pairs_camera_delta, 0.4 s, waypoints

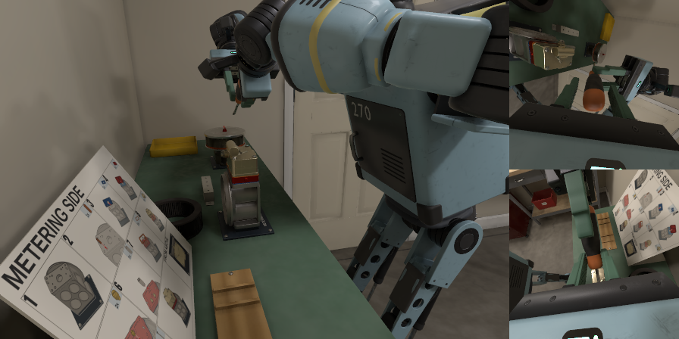R -31 -167 715, 18 85 -49, -97 9 -21, 26. L -20 -168 670, -18 15 97, -12 -98 13, 55. Base. Camera 1276, -3 -94 -35

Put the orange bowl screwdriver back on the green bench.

R: position x=+1 y=-1 z=-1 rotation rx=+0.0 ry=+0.5 rz=+0.2 grip=-16 | L: position x=+8 y=-6 z=-43 rotation rx=+0.1 ry=+0.0 rz=+0.0 | base forward=+0 left=+0 turn_left=+0.0
